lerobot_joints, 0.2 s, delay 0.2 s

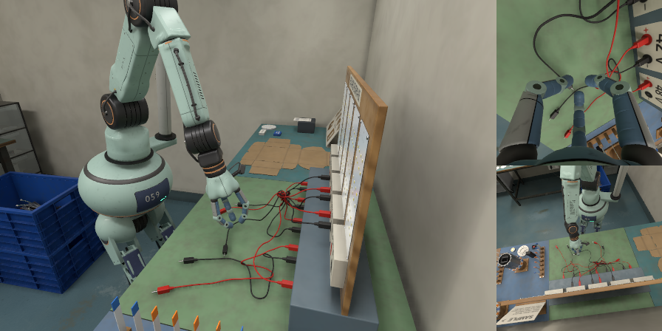R joints 7 26 124 52 12 -22, 447 -19 97, 27 12 -95, 79 -59 15, 22, tips 0 -19 147, 16 10 147, -17 9 146. Torso joints 283. Base. Camera 860 -543 556, -52 75 -40, 82 57 -1
{"j1.pos": 7.0, "j2.pos": 26.0, "j3.pos": 124.1, "j4.pos": 52.2, "j5.pos": 12.1, "j6.pos": -21.7, "grip.pos": 16, "thumb_x.pos": 0.0, "thumb_y.pos": -19.1, "thumb_z.pos": 147.0, "index_x.pos": 16.3, "index_y.pos": 9.6, "index_z.pos": 147.0, "middle_x.pos": -16.8, "middle_y.pos": 9.3, "middle_z.pos": 146.3, "t1.pos": 283.1, "forward.pos": 0.0, "left.pos": 0.0, "turn_left.pos": 0.0}

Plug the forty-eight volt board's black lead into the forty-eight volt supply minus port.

{"j1.pos": 2.4, "j2.pos": 25.8, "j3.pos": 127.9, "j4.pos": 62.8, "j5.pos": 1.4, "j6.pos": -15.8, "grip.pos": 15, "thumb_x.pos": 0.0, "thumb_y.pos": -18.7, "thumb_z.pos": 146.6, "index_x.pos": 16.2, "index_y.pos": 9.2, "index_z.pos": 146.5, "middle_x.pos": -16.8, "middle_y.pos": 9.2, "middle_z.pos": 147.1, "t1.pos": 283.1, "forward.pos": 0.0, "left.pos": 0.0, "turn_left.pos": 0.0}
